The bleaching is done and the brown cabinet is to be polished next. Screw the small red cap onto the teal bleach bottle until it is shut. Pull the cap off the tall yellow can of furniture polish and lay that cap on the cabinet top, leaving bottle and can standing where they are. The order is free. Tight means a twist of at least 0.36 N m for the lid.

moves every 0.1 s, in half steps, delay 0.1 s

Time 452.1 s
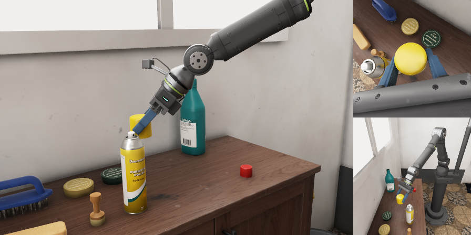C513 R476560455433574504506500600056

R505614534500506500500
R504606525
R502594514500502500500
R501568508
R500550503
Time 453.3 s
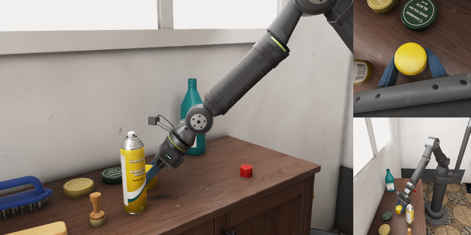C513 R476593461433574506510500600056

hold
hold
hold
R504482501
R513454500
R528430503
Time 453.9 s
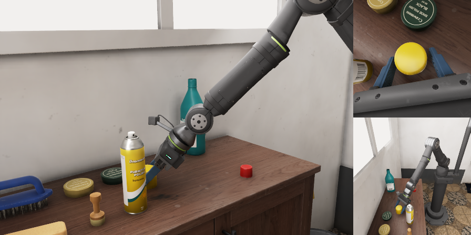C513 R477591461433574506510500600070

R545412514501504498500
R559410532501506498500
R571420549500510500500
R579428562498512499500
R579432565500514497500
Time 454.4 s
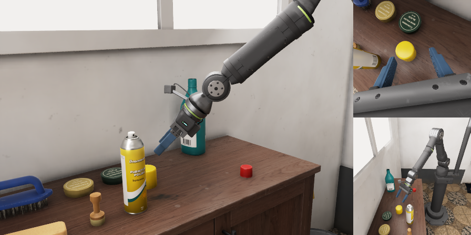C513 R492569469433574510515500599070

R577430571500514497500
R570428573501516498500
R565426579500518500500
R555426579498518499500
R549422587500518497500
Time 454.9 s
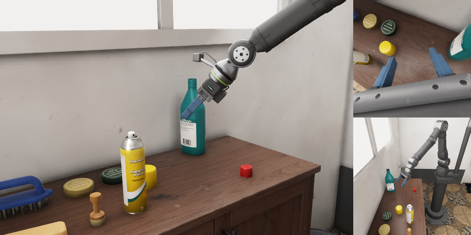C513 R512549489436575519529500596070

R541424589501518498500
R535426589501518498500
R530426590500518497500
R523434580500516497500
R516448562500512500500
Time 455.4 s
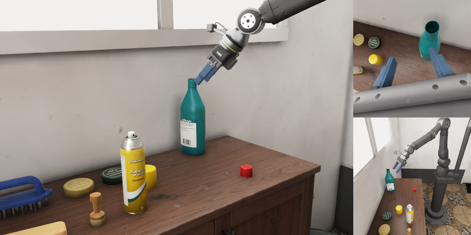C513 R522528513442576529545500590070

R510466540502508501500
R505486516
hold
R500500500
hold
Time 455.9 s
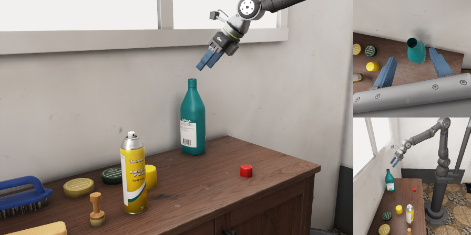C513 R524522520443576532549500587070

R491510506500500500492
R478530513
R467548520
R463556522
R464552521
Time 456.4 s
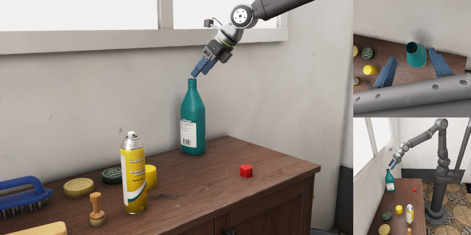C513 R517531524443576532549500587062

R471540518
R482526511
hold
hold
hold
